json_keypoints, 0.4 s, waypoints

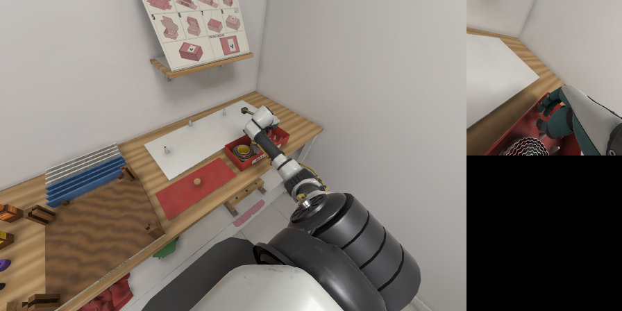R 472 -620 67, 10 -16 -98, 30 -94 18, 12, tips 15 34 124, 24 60 126, 6 60 125, -10 40 63, -21 39 56. Base. Camera 67 -56 608, 51 -43 -75, -63 -78 2
{"arm": {"points": [459.7, -600.3, 184.7, 466.8, -604.8, 63.9, 476.2, -634.3, 69.7], "thumb": [14.6, 33.6, 124.3], "index": [24.1, 60.3, 125.6], "middle": [5.8, 59.9, 125.2], "ring": [-10.0, 40.3, 62.9], "little": [-21.2, 38.7, 56.2]}, "base": [0.0, 0.0, 0.000]}

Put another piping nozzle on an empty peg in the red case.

{"arm": {"points": [482.3, -554.2, 215.9, 488.6, -555.5, 95.1, 503.7, -582.2, 100.2], "thumb": [15.2, 33.6, 124.4], "index": [24.1, 59.4, 125.6], "middle": [5.8, 60.0, 125.2], "ring": [-10.1, 40.2, 64.8], "little": [-20.5, 38.2, 57.1]}, "base": [-0.2, -0.6, 0.000]}
